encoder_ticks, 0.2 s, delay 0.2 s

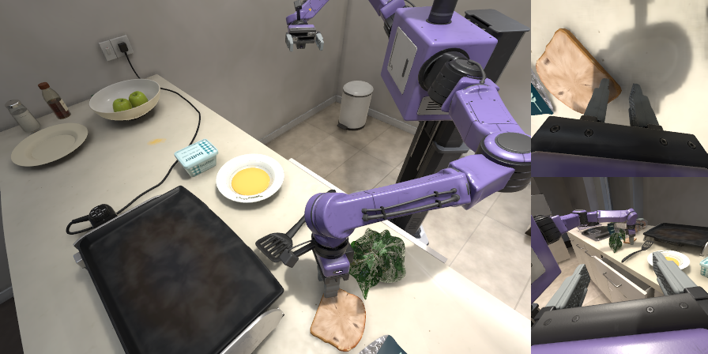R joints 144 45 27 113 61 -70 76, 436 -58 268, -14 99 -7, 99 14 6, 94. L joints 102 90 71 78 50 101 -29, 411 668 17, -4 18 -98, 22 -96 -18, 32. Torso joints 748. Camera 492 931 622, 9 -70 -71, -100 -6 -7
3691,2556,2360,3332,2739,1251,2916,94,3209,3069,2857,2938,2612,3198,1720,32,748

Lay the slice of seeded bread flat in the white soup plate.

3690,2555,2361,3331,2740,1251,2916,94,3206,3069,2848,2977,2511,3201,1769,6,748
